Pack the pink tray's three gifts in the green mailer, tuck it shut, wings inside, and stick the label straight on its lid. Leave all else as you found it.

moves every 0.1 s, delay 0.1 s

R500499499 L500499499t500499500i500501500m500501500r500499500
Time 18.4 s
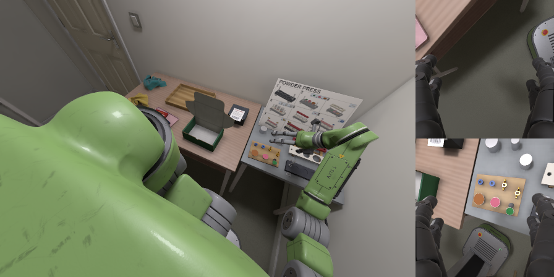C556 R591637336478585548593533484126t518426647i518574647m482574647r482426647e571625250 L429654326514594531538524411126t518574647i518426647m482426647r482574647e479624267

R503499495499502501500t500506500i500494500m500494500r500506500 L503499503500502501500t500494500i500506500m500506500r500494500
R508498490498505502500t500512500i500489500m500489500r500511500 L508499509500505502500t500488500i500512500m500512500r500488500
R514496483497509503500t500511500i500489500m500489500r500511500 L514499515500508504500t500489500i500512500m500512500r500488500
R520495476495513505500t500509499i500490499m500490499r500510499 L518498519500511505500t500491500i500511500m500511500r500489500
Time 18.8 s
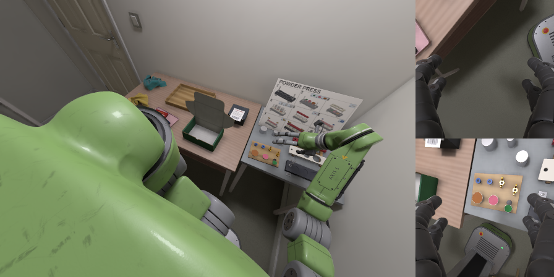C556 R594636332479586547591535476110t518437647i518563647m482563647r482437647e572625249 L432654330513595530531524408109t518563647i518437647m482437647r482563647e478624266

R524495473494515506500t500506500i500490500m500490500r500510500 L520497522500513505500t500494500i500510500m500510500r500490500
R525495472493515506500t500505500i500496500m500496500r500504500 L520497523500513505500t500495500i500504500m500504500r500496500
R525494472493515506500t500505500i500496500m500496500r500504500 L520498523501512506500t500495500i500504500m500504500r500496500
R524494473493516506500t500498500i500495500m500495500r500505500 L520498523501513506500t500503500i500504500m500504500r500496500
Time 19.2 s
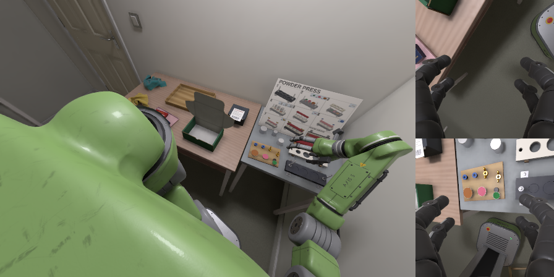C556 R605634321481588544579540454095t518444647i518556647m482556647r482444647e576623245 L441653340510596527511526404094t518555647i518445647m482445647r482555647e475626266

R524495473493516506500t500501501i500488500m500488500r500512500 L520497523501513505500t500499500i500512500m500512500r500488500
R525495473493516505500t500501500i500499500m500499500r500501500 L520497523500513505500t500498500i500501500m500501500r500499500
R525495472493516505500t500504500i500498500m500498500r500502500 L520498523500513505500t500495500i500502500m500502500r500498500
R524494472493515506500i500505500m500505500r500495500 L520498523501513506500t500498500i500495500m500495500r500505500
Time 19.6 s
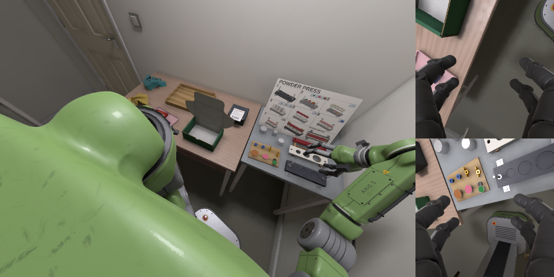C556 R616632309484591539562540432088t518446647i518550647m482550647r482450647e579618241 L449653350507597525490525404087t518554647i518451647m482451647r482549647e471626271

R524494472493515506500 L520497523501512506500
R525494472493516506500 L520497523500512505500
R522495475494514505500 L518498520500511504500
R516497481496510503500 L515498517501510504500e499495512
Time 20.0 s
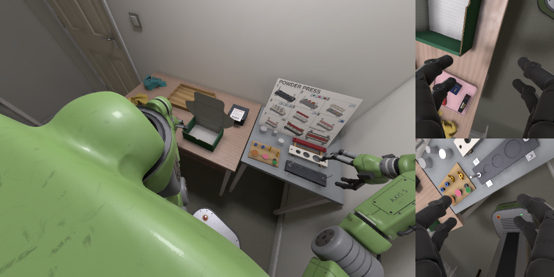C556 R626630298483593534542538417090t518447647i518553647m482553647r482447647e582608236 L458652360503597524471524407089t518553647i518448647m482448647r482552647e469626278

R509498489497506502500 L509498511501506503500
R503498495
R500499498 L500500499
hold
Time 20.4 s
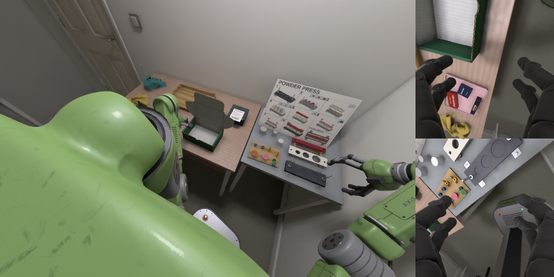C556 R629631295483593532536536414090t518447647i518553647m482553647r482447647e583607235 L460653363502597524466523409089t518553647i518448647m482448647r482552647e469626280

hold
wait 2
R499499499 L498499499
L498499498
hold
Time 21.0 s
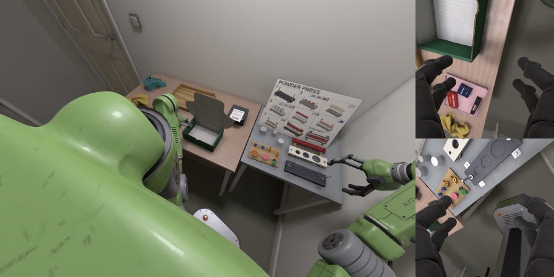C556 R629631295484593532536536414090t518447647i518553647m482553647r482447647e583607235 L460652363502597524466523409089t518553647i518448647m482448647r482552647e469626279

L500500499500501500500
hold
B500501501
L499499499 B500507504
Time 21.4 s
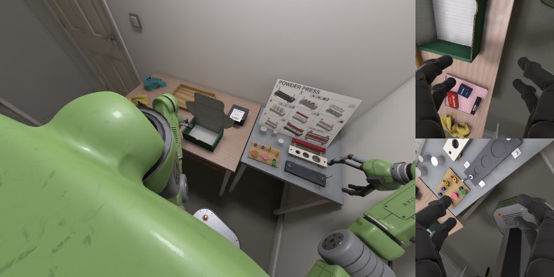C556 R628631295483593532536536414090t518447647i518553647m482553647r482447647e583607235 L460653363502597524465523409089t518553647i518448647m482448647r482552647e469626279

B499517510
B498528516
R494497503500500499500 B497539522
R494497503 B497548528
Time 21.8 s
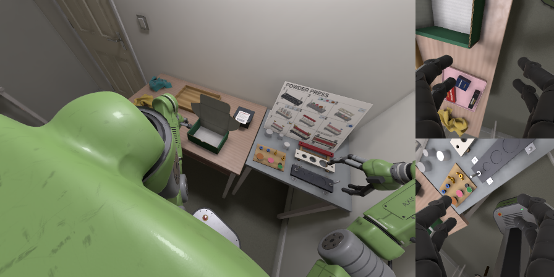C556 R627631296483593533536537414090t518447647i518553647m482553647r482447647e581607237 L459652364502597524465523409089t518553647i518448647m482448647r482552647e467626281

B496554532
B496558534
B496560535
B496561536
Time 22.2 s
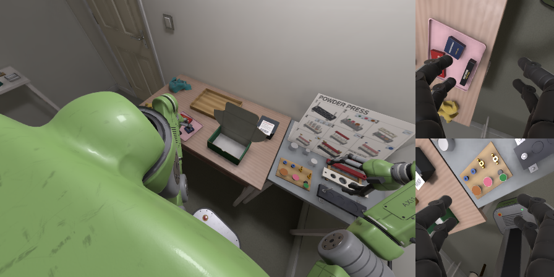C556 R629631295484593532537536414090t518447647i518553647m482553647r482447647e583607235 L460652363502597524465523409089t518553647i518448647m482448647r482552647e469626279

B495558535
B496553532
B496547528
B497539522
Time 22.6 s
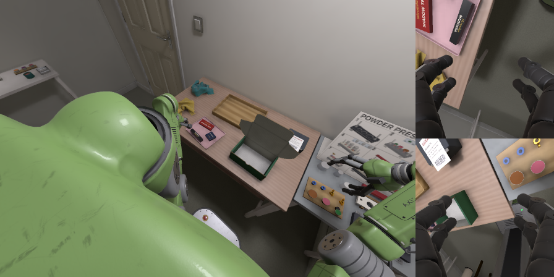C556 R629630295484593532537536414090t518447647i518553647m482553647r482447647e584607234 L460653362502597524465523409089t518553647i518448647m482448647r482552647e470625278

B498529517
B500517510
hold
hold
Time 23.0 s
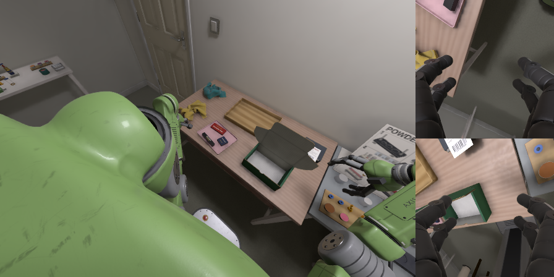C556 R630630294484593532537536414090t518447647i518553647m482553647r482447647e585607234 L461653362502597524465523409089t518553647i518448647m482448647r482552647e471625278

hold
hold
hold
hold
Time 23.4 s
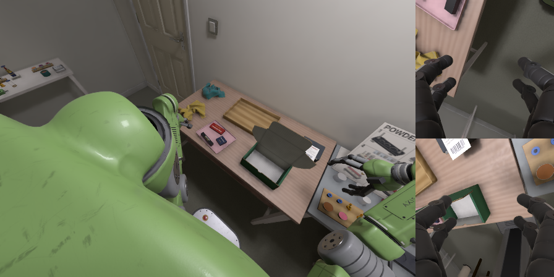C556 R628631295484593533537536414090t518447647i518553647m482553647r482447647e582607235 L460652363502597524465523409089t518553647i518448647m482448647r482552647e468626280

hold
hold
hold
R500500499500501500500t500503500 L502499499t500497500
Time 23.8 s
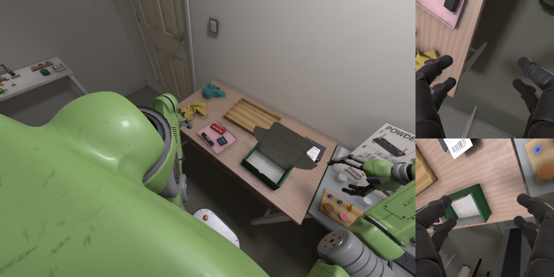C556 R629631295484593532537536414090t518447647i518553647m482553647r482447647e583607235 L460653363502597524465523409089t518553647i518448647m482448647r482552647e469626279

R498499502498505501500t500508500i500495500m500495500r500505500 L507502501501503501500t500491500i500505500m500505500r500495500
R495499505496510503500t500513500i500489500m500489500r500511500 L515505503502506502500t500486500i500511500m500511500r500489500
R493499508495514504500t500510500i500489500m500489500r500511500e497493506 L526509506503511504500t500490500i500511500m500511500r500489500
R493500510494516504500i500489500m500489500r500511500e496491506 L535512508504515504500i500511500m500511500r500489500
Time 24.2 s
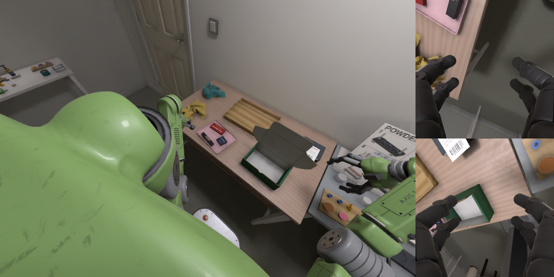C556 R627631297484594530524533409070t518459647i518544647m482544647r482456647e582606237 L467655365501596526456524413068t518541647i518456647m482456647r482544647e470627279

R493499510494517504500t500502500i500495500m500495500r500505500e496491507 L541514509503517503500t500498500i500505500m500505500r500495500
R493499510494518504500t500503500i500495500m500495500r500505500e497492508 L542514510501518503500t500497500i500505500m500505500r500495500
R493499510494518503500t500500499i500498500m500498500r500502500 L540513510496517503500t500496500i500504500m500504500r500496500
R493500510494518503500t500505499i500492499m500492499r500508499 L537512509492516503500t500498499i500504499m500504499r500496499
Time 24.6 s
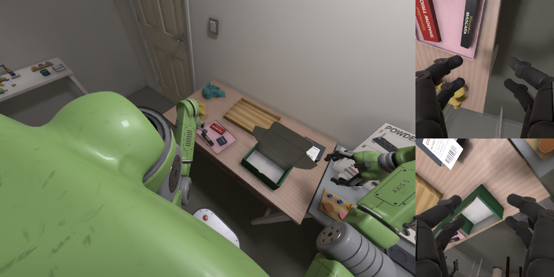C556 R624631302486596525497524403060t518462647i518538647m482538647r482462647e580603240 L484661369502597526435521427058t518537647i518463647m482463647r482537647e471629283

R493499511494518503500t500502500i500498500m500498500r500502500 L532511509489514503500t500494498i500510498m500510498r500490498
R493499510494518503500t500504500i500495499m500495499r500505499 L527509508487511504500t500499500i500501500m500501500r500499500
R494499507496514502500t500500501i500502500m500502500r500498500 L522506506488509504500
R496500504497509501500 L517504504490507503500i500496501m500496501r500504501
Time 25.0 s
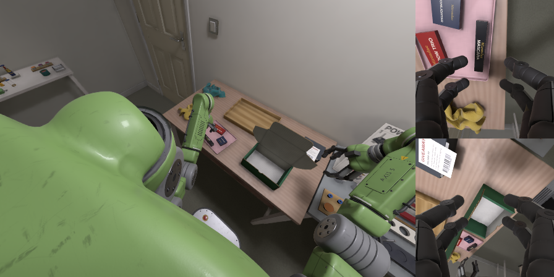C556 R622631306488597520472516405053t518465647i518534646m482534646r482466646e580602243 L496666372499600508422504437052t518535646i518467646m482467646r482533646e476624296

R497499501499505501500t500499500 L509501501
Re496480497 L502499500499501500500
R500499498500500500500
L499499499500500500500
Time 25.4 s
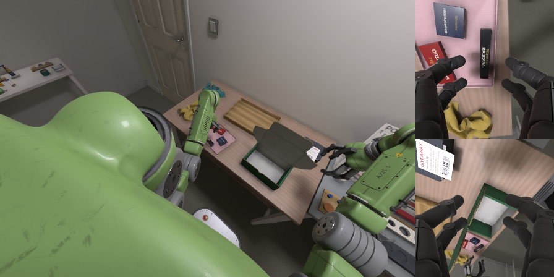C556 R621631307488597519468514406056t518464647i518536646m482536646r482464646e580602244 L499666373498600503420500440054t518536647i518465647m482465647r482535647e478622299

L500499499
hold
hold
hold
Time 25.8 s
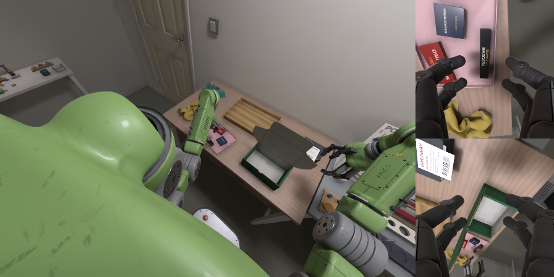C556 R621631307488597519468514406056t518464647i518536646m482536646r482464646e580602244 L499666373498600503420500440054t518536647i518465647m482465647r482535647e478622299

L499505499t500494500i500505500m500505500r500495500
L499512499t500489500
L499521499t500495500i500505500m500505500r500495500
L499527500500501500500t500495500i500505500m500505500r500495500
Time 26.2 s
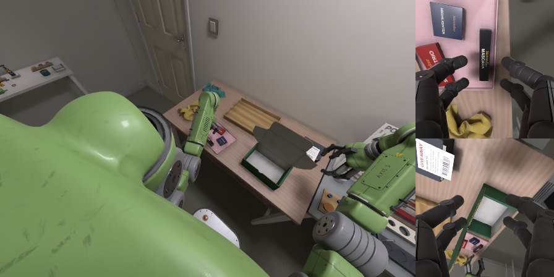C556 R621631307488597519468514406056t518464647i518536646m482536646r482464646e580602244 L499671373498600503420500440042t518527647i518469647m482469647r482531647e478625299

L499527500i500505500m500505500r500495500
L499523499t500497499i500503499m500503499r500497499
L499518499t500493498i500509498m500509498r500491498
L499514499t500499500i500502500m500502500r500498500
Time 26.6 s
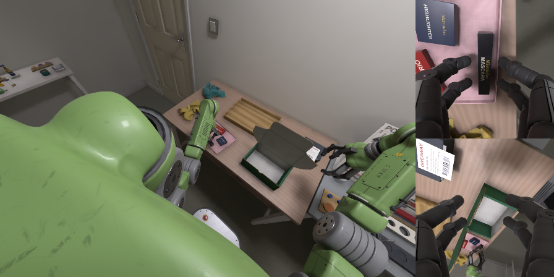C556 R621631307488597519468514406056t518464647i518536646m482536646r482464646e580602244 L498682373498600502420500441032t518523646i518475646m482475646r482525646e478629298

L499507498t500501501
L500502498t500503501
hold
hold
Lt500497500i500503500m500503500r500497500
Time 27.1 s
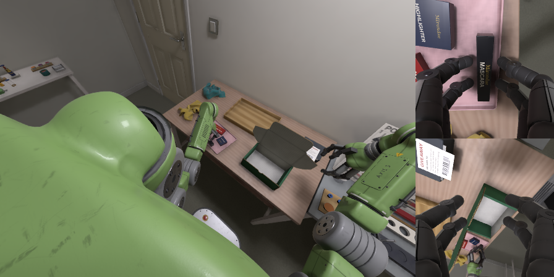C556 R621631307488597519468514406056t518464647i518536646m482536646r482464646e580602244 L498684373498600503420500441033t518525647i518476647m482476647r482524647e477630298

Lt500495500i500505500m500505500r500495500
Lt500495500
Lt500495500i500505500m500505500r500495500
Lt500495500i500505500m500505500r500495500
Lt500495500i500505500m500505500r500495500
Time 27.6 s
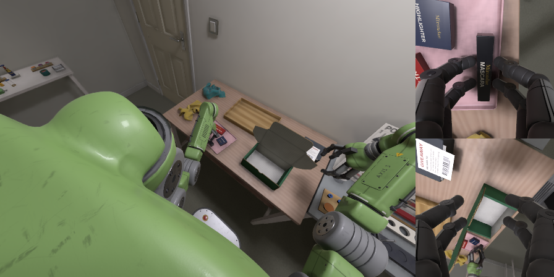C556 R621631307488597519468514406056t518464647i518536646m482536646r482464646e580602244 L498684373498600503420500441021t518518647i518481647m482481647r482519647e477630298

Lt500499500i500501500m500502500r500498500
Lt500497498i500505498m500505498r500495498
L499498499t500495498i500508497m500507497r500493497
L499492499i500507497
L500482499
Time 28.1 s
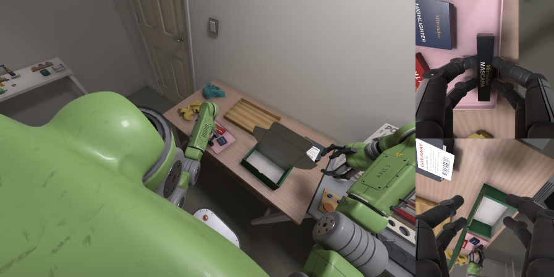C556 R621631307488597519468514406056t518464647i518536646m482536646r482464646e580602244 L498682373498600503420500441017t518517647i518483646m482483646r482517646e477629298

L505470497501502499500
L511461494503505498500
L521466488505510498500
L530478482507514497500
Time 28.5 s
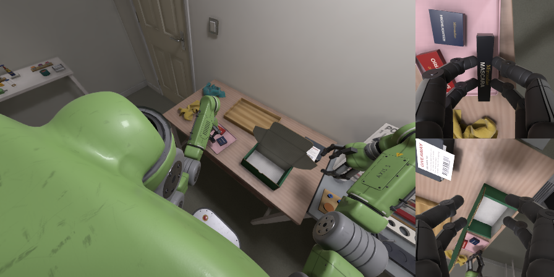C556 R621631307488597519468514406056t518464647i518536646m482536646r482464646e580602244 L503669371500600507415504447017t518516647i518483646m482483646r482517646e478626295

L536486480508516496500
L537490479508517496500
L537492479507517496500
R499499499 L537492479506517497500
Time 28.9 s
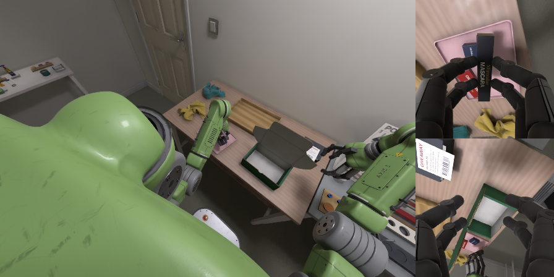C556 R621631307488597519468514406056t518464647i518536646m482536646r482464646e580602244 L519664363508598518405514470017t518516647i518483646m482483646r482517646e478628288

L538492479505518497500e503499493
L539492479504518498500e505498496
L540494477503518499500e507498499
L540496475502519500500e509499501
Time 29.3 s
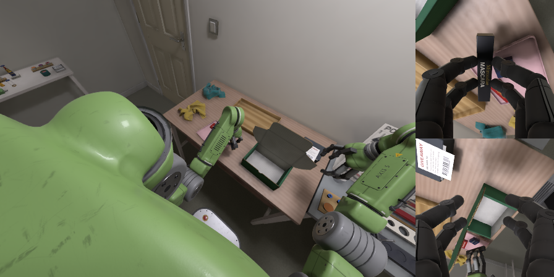C556 R621632307488597519468514406056t518464647i518536646m482536646r482464646e580602244 L537662354516597521401517497017t518516647i518483646m482483646r482517646e480629285

L539499474500519501500e512498502
L539501473499519501500e515497503
Re501501501 L538502473499518502500e516495503
L538502473499518503500
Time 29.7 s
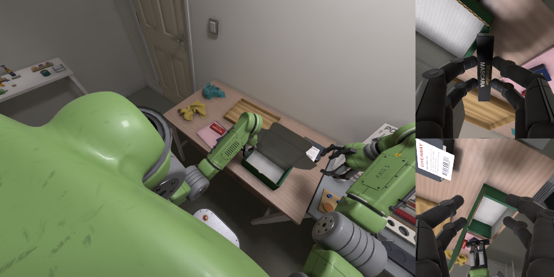C556 R621632307488597519468514406056t518464647i518536646m482536646r482464646e580603244 L554662342518597516404514524017t518516647i518483646m482483646r482517646e486627286

L538501473499518503500
L537501474498518504500
L537501475498518506500
L536502475497517507500
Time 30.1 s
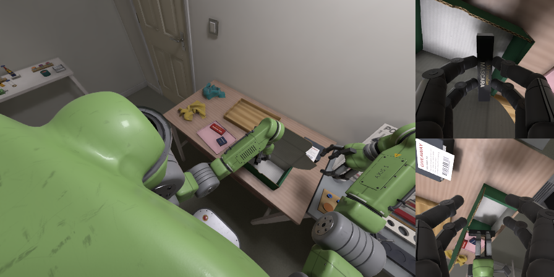C556 R621632307488597519468514406056t518464647i518536646m482536646r482464646e580603244 L570664331514599510413507549017t518516647i518483646m482483646r482517646e497624288

L535502475497516507500
L533501477497516507500
L526500482497513506500
L517499487498508504500
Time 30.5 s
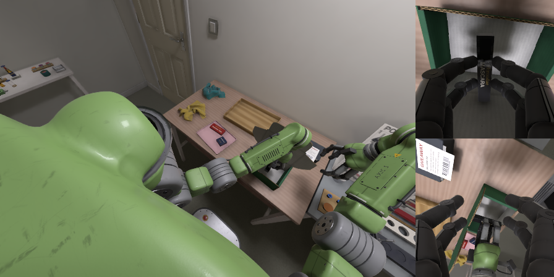C556 R621632307488597519468514406056t518464647i518536646m482536646r482464646e579603244 L584665322504600503425501567017t518516647i518483646m482483646r482517646e511617290

L508499493499504501500
hold
hold
L498499500
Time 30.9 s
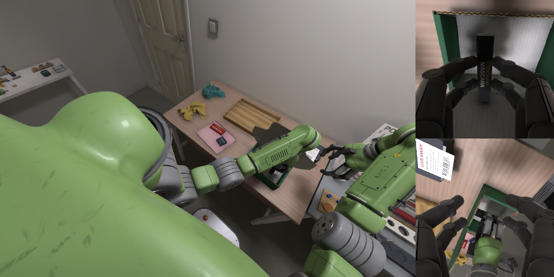C556 R621632307488597519468514406056t518464647i518536646m482536646r482464646e579603244 L586665320503600502428500569017t518516647i518483646m482483646r482517646e514616290

hold
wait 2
L498499501
hold
L499499500
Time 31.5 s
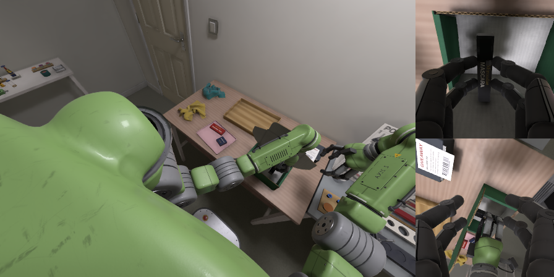C556 R621632307488597519468514406056t518464647i518536646m482536646r482464646e579603244 L586665321503600502428501569017t518516647i518483646m482483646r482517646e513616290

hold
hold
L498505499e502507500
L497512499500501501500
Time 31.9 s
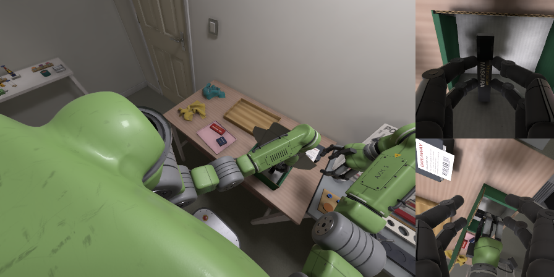C556 R621631307488597519468514406056t518464647i518536646m482536646r482464646e580602244 L586665320503600502428501569017t518516647i518483646m482483646r482517646e513616290

L497522499
L498528499
L498532499501500500500
L499529500
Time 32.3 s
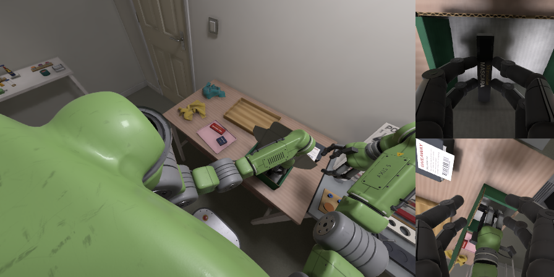C556 R621631307488597519468514406056t518464647i518536646m482536646r482464646e580602244 L585676320501600502428499570017t518516647i518483646m482483646r482517646e513621290

L499523500
L498515500
L498507499
hold
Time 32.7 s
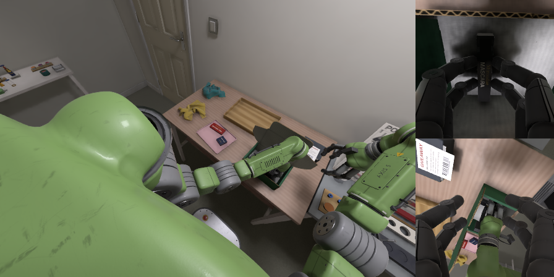C556 R621631307488597519468514406056t518464647i518536646m482536646r482464646e580602244 L585683320502600503428499570017t518516647i518483646m482483646r482517646e512623290

hold
L499499500
R499499500500501500500t500503500i500497500m500497500r500503500 Lt500496499i500504499m500504499r500495499
R497499502498505500500t500509500i500492500m500492500r500508500 L499500500t500499500i500501500m500501500r500498500
R495499505497510501500t500512500i500488500m500488500r500512500 Lt500501500i500499500m500499500r500501500
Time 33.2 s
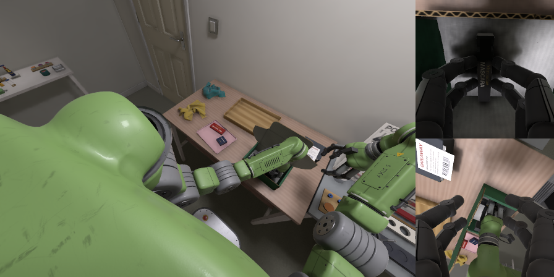C556 R621631307488597519467514407053t518465647i518535646m482535646r482465646e580602245 L585683320502600503428499570018t518516647i518483646m482483646r482517647e512623290

R493500508496514502500t500502500i500497500m500497500r500503500e498493507 L499500500t500501500i500499500m500499500r500501500e501501501
R492500509495517502500t500505498i500491498m500491498r500509498 Lt500502500i500498500m500498500r500502500
R492499510494518501500t500504500i500497500m500497500r500503500 Lt500503500i500498500m500498500r500503500
R492499510494517501500t500504500i500497500m500497500r500503500 Lt500506500i500495500m500495500r500506500
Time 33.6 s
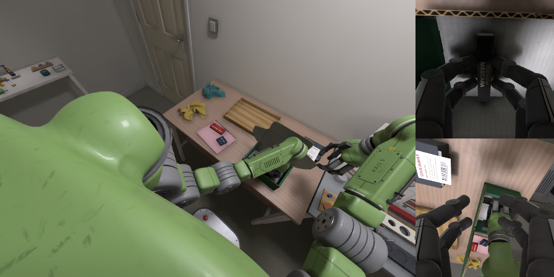C556 R619631310489598515447507416035t518474646i518525646m482525646r482475646e579600248 L585684320502600503428499570022t518519647i518481647m482481647r482519647e512624290

R493500508495515501500t500505499i500493499m500493499r500507499 Lt500511500i500489500m500489500r500511500
R494500506497513501500t500501500i500499500m500499500r500501500 L499497500
R496499503t500504499i500495499m500495499r500505499 L499490499
R498499500500502500500t500498501i500502501m500502501r500498501 L499481499
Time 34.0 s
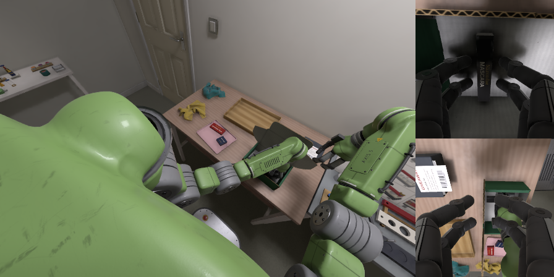C556 R617631314490599510430501428026t518478646i518521646m482521646r482479646e578599251 L585683320502600503428499570042t518529647i518471647m482471647r482529647e512623289

Rt500498501i500502501m500502501r500498501 L499468499
L497458501500499500500
L491457507501496498500
L483464514501491496500
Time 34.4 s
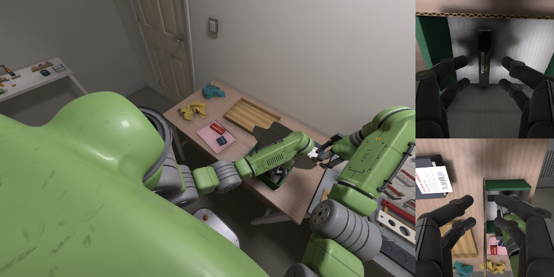C556 R616631314490599511430501428029t518477647i518522646m482522646r482478646e578599251 L585669321503600503428500569044t518530647i518469647m482470647r482530647e512619290

R498499500 L475479521502487495500
L471492526503484494500
L468500528503483493500
L469500528503482493500
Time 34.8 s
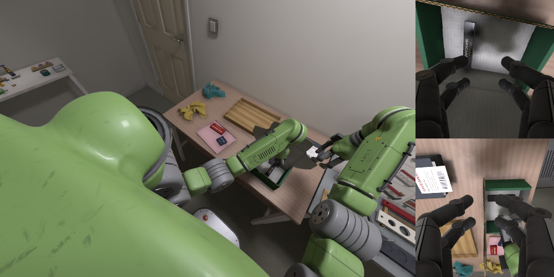C556 R616631314490599511430501428029t518477647i518522646m482522646r482478646e578599251 L575661330511599508416505553044t518530647i518469647m482470647r482530647e502623290

L469501528503482494500
L468501528503482495500
L468501528502482495500
L469500528501482496500
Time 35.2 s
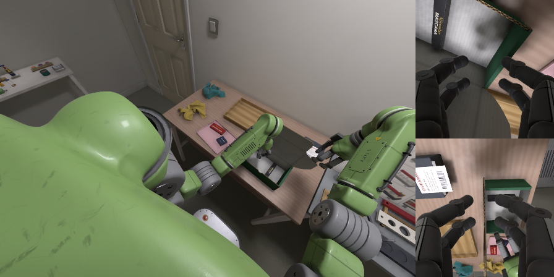C556 R617631314490599511430501428029t518477647i518522646m482522646r482478646e578599251 L562662343517597515405512530044t518530647i518469647m482470647r482530647e492628290

L468501530501482497500
L469502531501481498500
L470503531500481499500
L471502531499481500500
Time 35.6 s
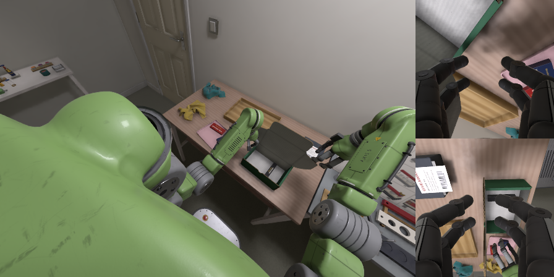C556 R617631314490599511430501428029t518477647i518522646m482522646r482478646e579599251 L549663356516596521401516503044t518530647i518469647m482470647r482530647e488630292

L471503531498481501500
L471502531499481501500
L472503531499481501500
L472503531499481501500
